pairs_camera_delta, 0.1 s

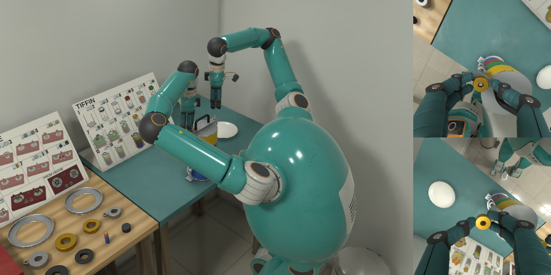R 39 -135 1615, 0 82 58, -8 58 -81, 19, tips 0 -19 145, 12 17 146, -12 19 146. L -65 -33 1525, -1 82 57, 19 -56 81, 31, tips 0 24 145, 12 -23 147, -12 -23 147. Base. Camera 1945, 0 -82 -57

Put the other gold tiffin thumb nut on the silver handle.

R: position x=-7 y=+10 z=-43 rotation rx=-0.5 ry=-11.3 rz=-8.3 grip=-14 thumb thumb_x=+0 thumb_y=+8 thumb_z=-3 index index_x=+0 index_y=-5 index_z=-2 middle middle_x=+0 middle_y=-10 middle_z=-3 | L: position x=+0 y=+1 z=+0 rotation rx=+0.0 ry=+0.0 rz=-0.1 grip=-1 thumb thumb_x=+0 thumb_y=+0 thumb_z=+0 index index_x=+0 index_y=+1 index_z=+0 middle middle_x=+0 middle_y=+0 middle_z=+0 | base forward=+0 left=+0 turn_left=+0.0
